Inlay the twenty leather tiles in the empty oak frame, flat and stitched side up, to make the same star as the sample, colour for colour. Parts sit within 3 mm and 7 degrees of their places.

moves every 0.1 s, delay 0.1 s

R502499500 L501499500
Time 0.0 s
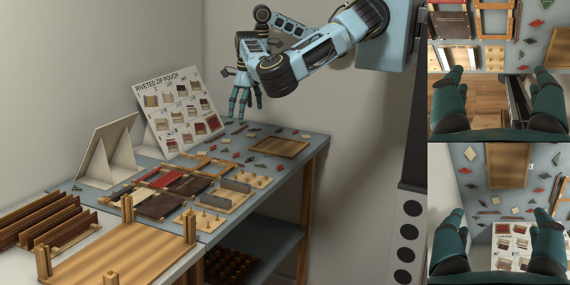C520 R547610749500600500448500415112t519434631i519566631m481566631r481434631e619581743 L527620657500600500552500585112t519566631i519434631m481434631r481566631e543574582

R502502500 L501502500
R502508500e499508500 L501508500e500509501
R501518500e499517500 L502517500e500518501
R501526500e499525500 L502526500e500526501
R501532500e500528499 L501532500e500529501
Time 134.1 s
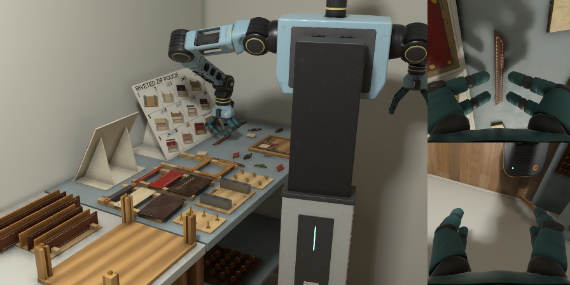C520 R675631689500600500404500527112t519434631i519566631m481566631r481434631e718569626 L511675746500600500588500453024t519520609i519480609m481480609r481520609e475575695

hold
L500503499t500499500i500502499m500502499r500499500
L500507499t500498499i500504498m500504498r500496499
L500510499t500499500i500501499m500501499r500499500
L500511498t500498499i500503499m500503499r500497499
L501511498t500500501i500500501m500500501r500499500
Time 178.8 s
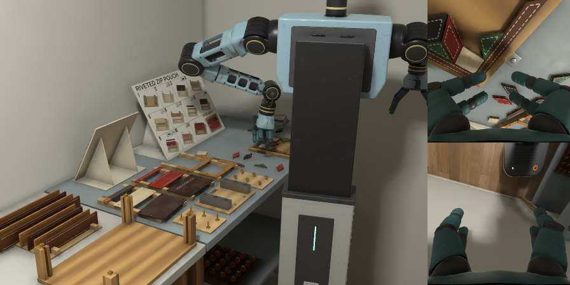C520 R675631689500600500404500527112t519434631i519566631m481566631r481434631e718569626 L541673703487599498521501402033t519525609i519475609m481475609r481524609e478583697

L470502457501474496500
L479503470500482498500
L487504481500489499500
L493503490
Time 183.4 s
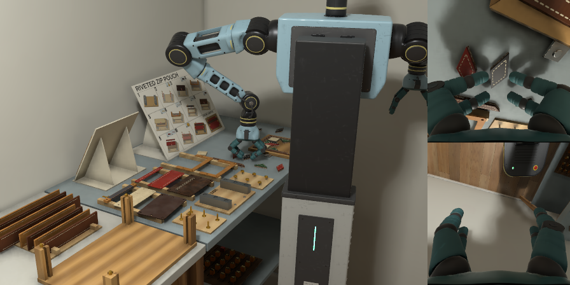C520 R675631689500600500404500527112t519434631i519566631m481566631r481434631e718569626 L532680694498600491598500480023t519520609i519480609m481480609r481519609e474577692

Lt500495500i500505500m500505500r500495500
Lt500495500i500505500m500505500r500495500
Lt500501500i500499500m500505500r500495500
Lt500502500i500499500m500505500r500495500
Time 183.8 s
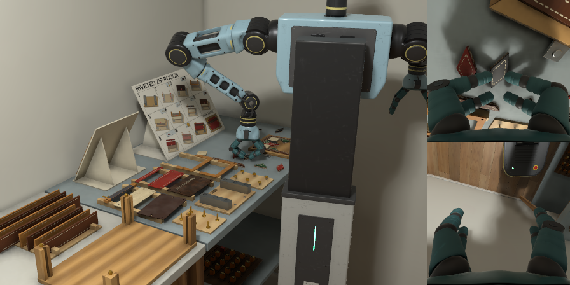C520 R675631689500600500404500527112t519434631i519566631m481566631r481434631e718569626 L532680694498600491598500480014t519515609i519484609m481485609r481515609e474577692

Lm500505501r500495501
Lm500505500r500495500
Lm500505500r500495500
Lm500505500r500495500
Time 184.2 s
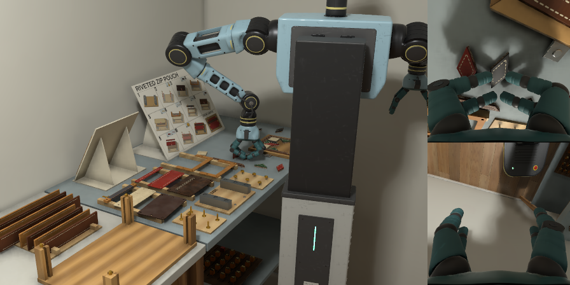C520 R675631689500600500404500527112t519434631i519566631m481566631r481434631e718569626 L532680694498600491598500480016t519517609i519484609m481491609r481509609e474577692

Lt500498499i500502499m500501499r500499499
Lt500497498i500504498m500502497r500498497
hold
L500499499t500497499i500505498m500504497r500496497
L500496499
L501492500t500496498i500506497m500504497r500496497
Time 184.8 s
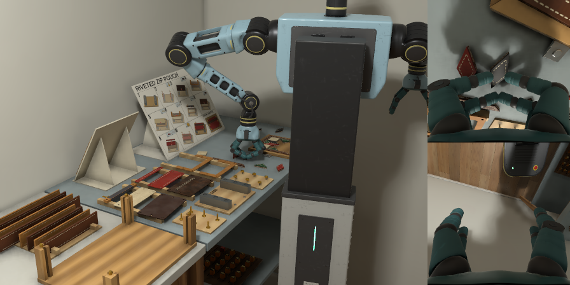C520 R675631689500600500404500527112t519434631i519566631m481566631r481434631e718569626 L532680694498600491598500480014t519515608i519485608m481494608r481506608e474577692

L506485505501503500500m500505497r500495497
L514481511501506500500i500507496
L525480521500510500500
L534483529500513500500
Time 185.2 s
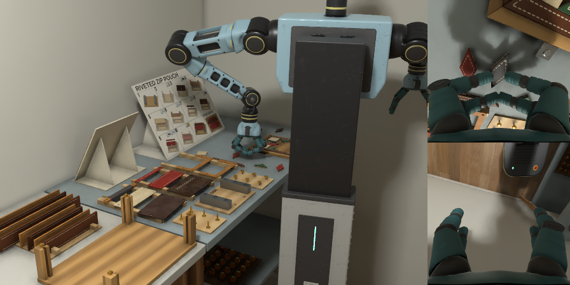C520 R675631689500600500404500527112t519434631i519566631m481566631r481434631e718569626 L534676696498600492597500477014t519515609i519485609m481494608r481506608e474576692

L541489535500516500500
L544495538500517500500
L541503535500516500500
L535509529500513500500e530528525
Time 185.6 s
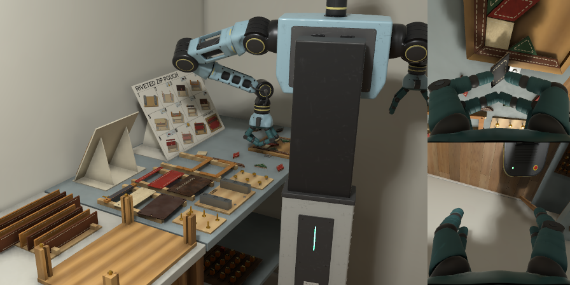C520 R675631689500600500404500527112t519434631i519566631m481566631r481434631e718569626 L546672707497600492592500461014t519515609i519485609m481494608r481506608e480585699

L524510519501509500500e522518518
L514508511501506500500
L507504505
hold
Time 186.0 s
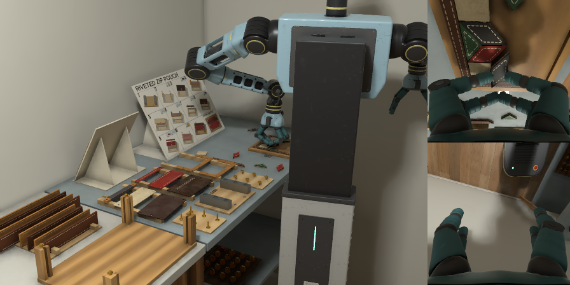C520 R675631689500600500404500527112t519434631i519566631m481566631r481434631e718569626 L556675715495600492586500450014t519515609i519485609m481494608r481506608e488593706

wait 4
L499500499
hold
hold
hold
